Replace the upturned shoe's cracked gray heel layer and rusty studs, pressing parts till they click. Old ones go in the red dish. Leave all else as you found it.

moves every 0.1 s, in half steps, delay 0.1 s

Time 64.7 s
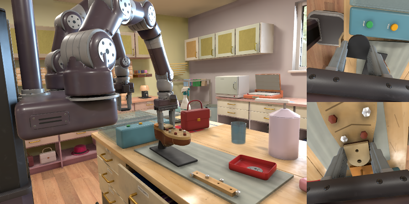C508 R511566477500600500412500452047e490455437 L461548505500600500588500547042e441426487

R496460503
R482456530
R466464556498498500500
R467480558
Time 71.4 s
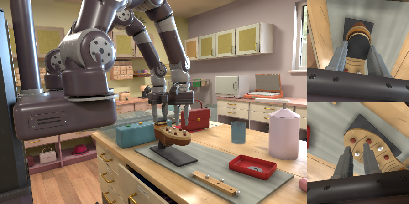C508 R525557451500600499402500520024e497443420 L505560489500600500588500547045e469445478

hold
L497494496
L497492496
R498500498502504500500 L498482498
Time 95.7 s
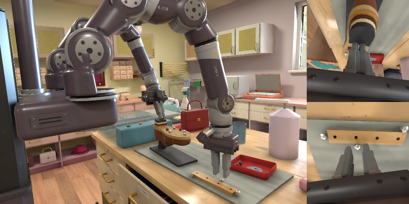C508 R549589407500600500425500566021e524466399 L507556484523587456588500547002e463447492

R500522500
R500514500
hold
hold
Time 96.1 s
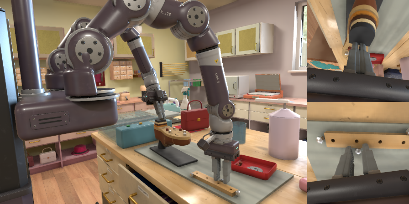C508 R549592407500600500425500566021e525469399 L507556484523587456588500547002e463447492

R498498500500500500479
hold
hold
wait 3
R498484500
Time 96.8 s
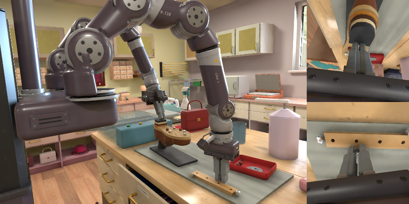C508 R549592407500600500425500566010e525469399 L507556484523587456588500547002e463447492

R496468501
R490450510500504500500
R481436526500506500500
R468434545498508502500e460448524
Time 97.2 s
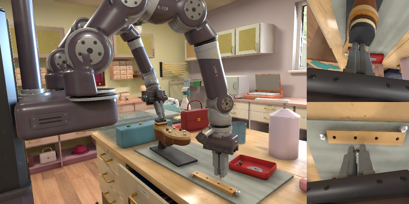C508 R548584408501600500427501568010e520460400 L507556484523587456588500547002e463447492

R457438560500512502500e451452530
R454440566500514502500
R452440567500514502500
R452440567502514502500
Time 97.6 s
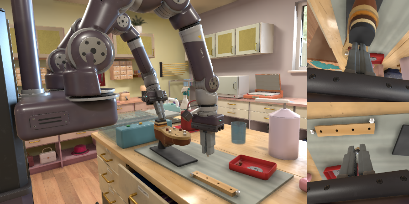C508 R539570421501600499433501574010e509449407 L507556484523587456588500547002e463447492

R451444569502516502500
R448458574500516502500
R447474578500516502500
R445488581502516502500
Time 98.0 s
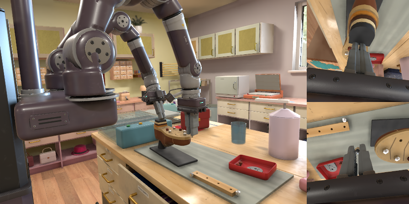C508 R528559437501600499442501582010e499442414 L507556484523587456588500547002e463447492

R448498576502514502500
R463504557502512502500
R476508533502508502500
R489504515
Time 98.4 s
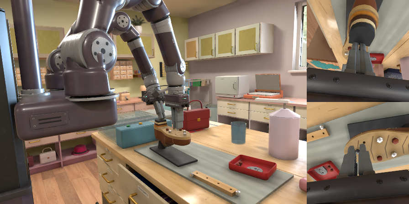C508 R519559451500600499451501587010e494444421 L507556484523587456588500547002e463447492

hold
hold
R498500498500502500500
hold
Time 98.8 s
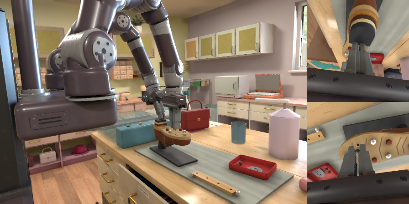C508 R518560452500600500451500587010e494444422 L507556484523587456588500547002e463447492

hold
R500510498
R500520498
R500522498
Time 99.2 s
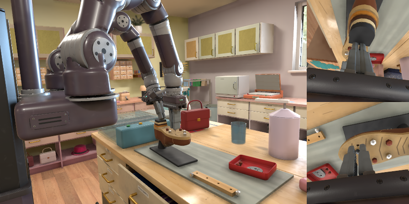C508 R518562452500600500452500588010e495446422 L507556484524587456588500547002e463447492

R500516498
R500508498
hold
hold
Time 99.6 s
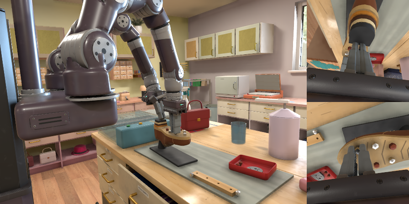C508 R518565452500600500452500588010e495447423 L507556484524587456588500547002e463447492

hold
R500508498
R500518498
R500522498
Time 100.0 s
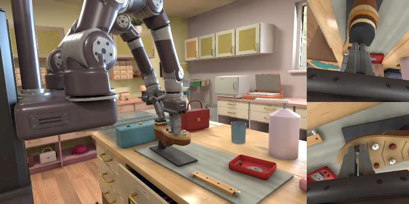C508 R518565452500600500452500588010e496448424 L507556484524587456588500547002e463448492

R500530498
R500532498
hold
hold
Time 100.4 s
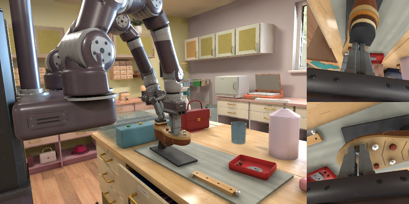C508 R518566452501600500452500588010e496449424 L507556484524587456588499547002e463448492

hold
R500516498
R500504498498500502513
R500502498
hold
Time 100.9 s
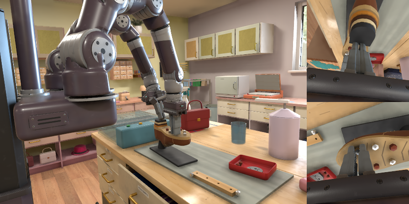C508 R518566452500600500452500588023e496449424 L507556484523587456588500547002e463448492

hold
R498496500
R498486500
R500476500
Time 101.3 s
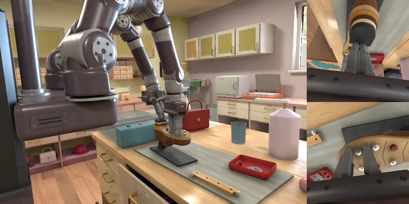C508 R518566452500600500452500588023e496448424 L507556484523587456588500547002e463448492

R503474505
R508476517
R519486541
R528494560
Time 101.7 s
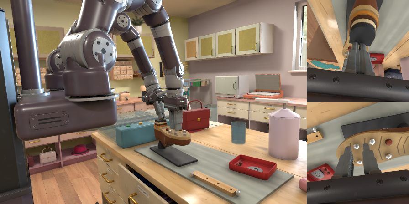C508 R519561455500600500452500588023e495447424 L507556484523587456588500547002e463448492

R525498554
R517500535
R508500517
hold
